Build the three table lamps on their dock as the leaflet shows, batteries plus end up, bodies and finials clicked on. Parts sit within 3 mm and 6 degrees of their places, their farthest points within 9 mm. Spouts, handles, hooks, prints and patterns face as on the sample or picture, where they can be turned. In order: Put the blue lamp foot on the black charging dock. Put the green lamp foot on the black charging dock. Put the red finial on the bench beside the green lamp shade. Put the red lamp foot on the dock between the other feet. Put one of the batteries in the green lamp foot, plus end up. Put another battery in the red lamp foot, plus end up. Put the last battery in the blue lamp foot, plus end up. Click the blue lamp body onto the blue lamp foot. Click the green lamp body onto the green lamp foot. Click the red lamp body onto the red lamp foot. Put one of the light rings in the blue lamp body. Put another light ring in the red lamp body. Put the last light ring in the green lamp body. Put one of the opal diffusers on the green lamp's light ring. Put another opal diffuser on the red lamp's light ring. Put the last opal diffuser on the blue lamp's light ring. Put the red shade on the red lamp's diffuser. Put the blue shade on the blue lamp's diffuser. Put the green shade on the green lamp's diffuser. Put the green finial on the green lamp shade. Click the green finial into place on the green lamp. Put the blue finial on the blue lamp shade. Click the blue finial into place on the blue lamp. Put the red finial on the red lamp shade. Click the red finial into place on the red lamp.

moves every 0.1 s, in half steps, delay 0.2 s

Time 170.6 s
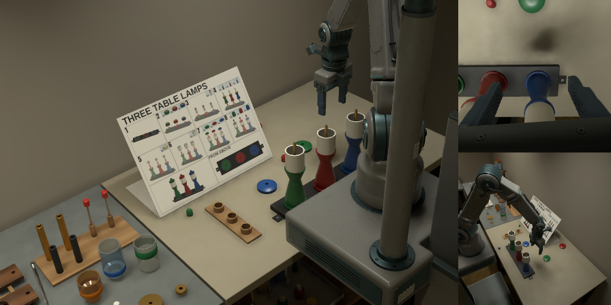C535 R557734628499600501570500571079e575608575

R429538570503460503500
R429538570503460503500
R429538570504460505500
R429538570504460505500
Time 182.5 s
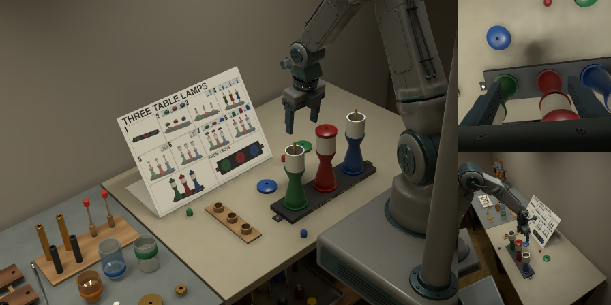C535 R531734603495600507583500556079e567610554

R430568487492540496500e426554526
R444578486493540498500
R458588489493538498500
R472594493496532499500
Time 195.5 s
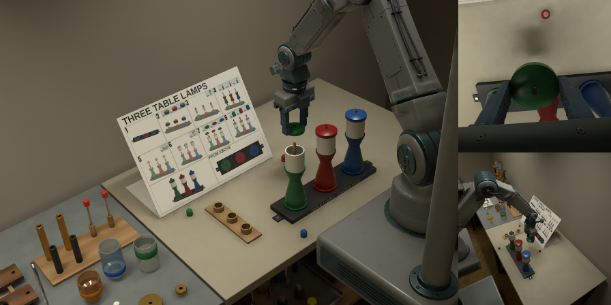C535 R531735607500600501580500560057e568613558

R474436407
R478444414
R483464434
R488484453
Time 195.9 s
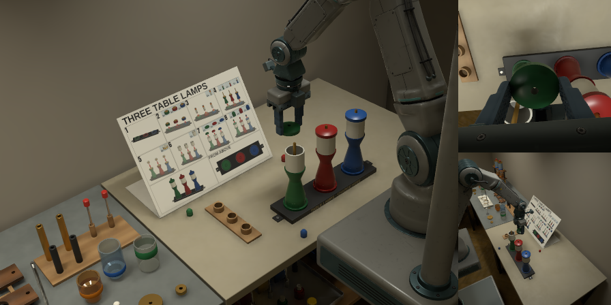C535 R525723588500600501580500560057e569603542

R494498477
R497502491
R499504498
hold
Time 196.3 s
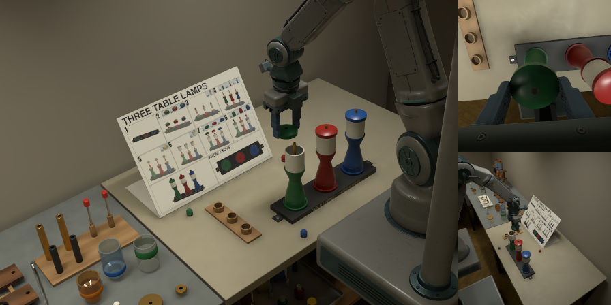C535 R523721582500600500580500560057e569601538

hold
hold
R507500491
R513504483
R519506476
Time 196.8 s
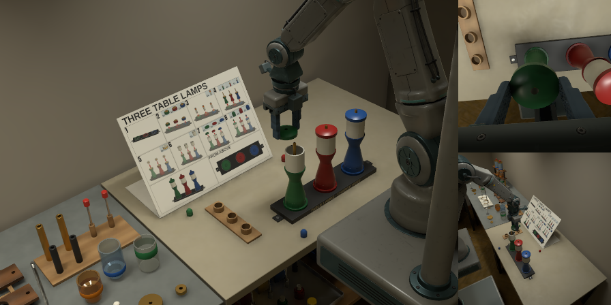C535 R523721582500600500580500560057e569600538

R521506476
R516508479
R510510486
R504514494499500498500
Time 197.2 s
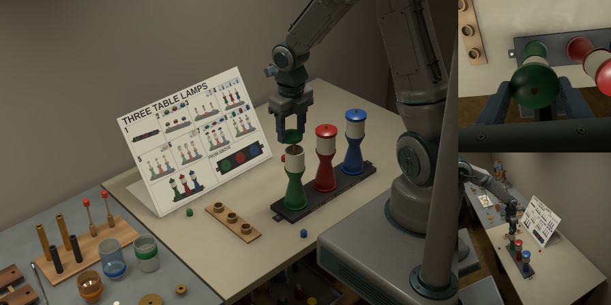C535 R527723577500600500580500560057e570599535

R502516499
R500512500
hold
hold
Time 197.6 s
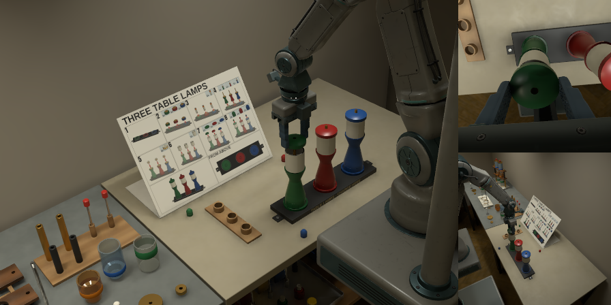C535 R528725576500600500580500560057e569600536

hold
R500510500
R500520500
R500526500
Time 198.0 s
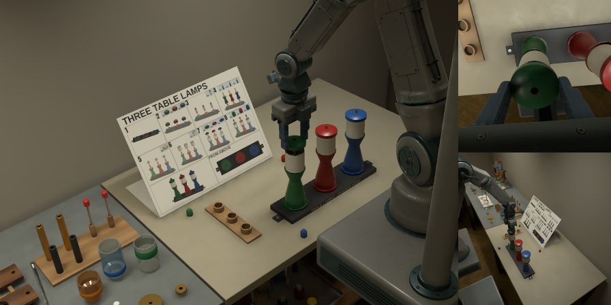C535 R528726576500600500580500560057e569600537

R501520502
R500512500
R500506500500500500517
hold
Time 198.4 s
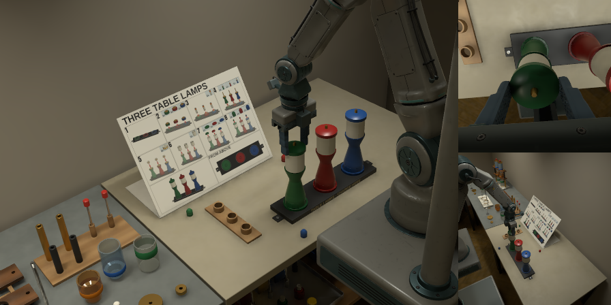C535 R528730576500600500580500560057e567602539

hold
hold
hold
hold
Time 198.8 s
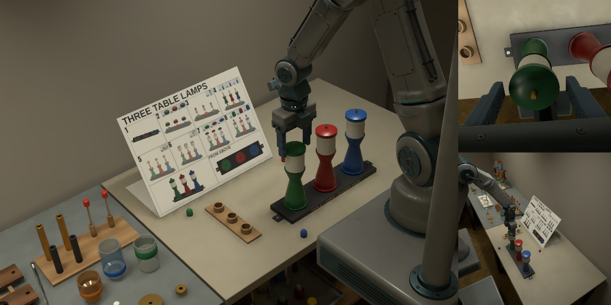C535 R528731576500600500580500560074e567602540

R500482500
R498462501500500500464
R488444502
R475442507
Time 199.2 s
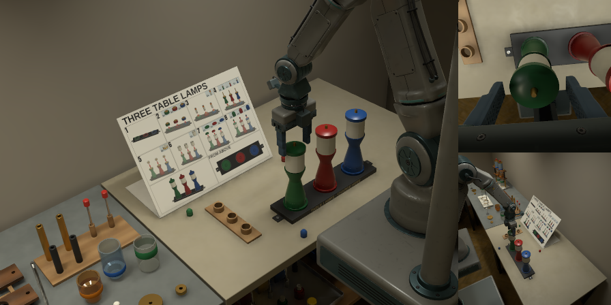C535 R528727576500600500580500560068e568601538

R451464511
R431494516
R416526519
R408546522e440548559
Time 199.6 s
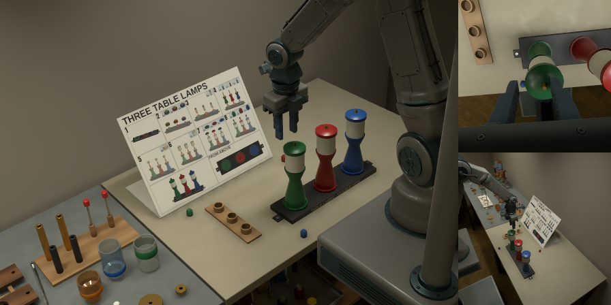C535 R519720578500600500580500560038e567600536

R407558520
R406562516
R406562510501500502500
R406564504
